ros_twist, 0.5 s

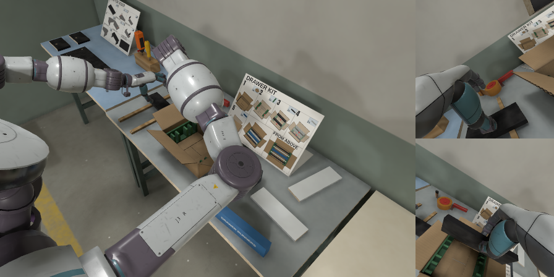R 771 253 336, -2 5 -100, 100 -3 -2, 10, tips 21 42 153, 29 72 154, 6 73 154. L 790 576 150, 44 -4 -90, -90 5 -44, 89, tips 21 -3 153, 30 -112 155, 6 -113 154. Base. Camera 204 -479 1009, 46 53 -71, 75 -66 0

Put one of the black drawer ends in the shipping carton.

right_twist: {linear: {x: 0.000, y: 0.000, z: 0.000}, angular: {x: 0.00, y: 0.00, z: 0.00}}
right_gripper: {position: 0.000}
right_thumb: {thumb_x: 0.000, thumb_y: 0.000, thumb_z: 0.000}
right_index: {index_x: 0.000, index_y: 0.000, index_z: 0.000}
right_middle: {middle_x: 0.000, middle_y: 0.000, middle_z: 0.000}
left_twist: {linear: {x: 0.017, y: 0.046, z: -0.044}, angular: {x: 0.00, y: 0.21, z: 0.01}}
left_gripper: {position: 0.089}
left_thumb: {thumb_x: 0.000, thumb_y: 0.000, thumb_z: 0.000}
left_index: {index_x: 0.000, index_y: 0.000, index_z: 0.000}
left_middle: {middle_x: 0.000, middle_y: 0.000, middle_z: 0.000}
cmd_vel: {linear: {x: 0.000, y: 0.000}, angular: {z: 0.000}}
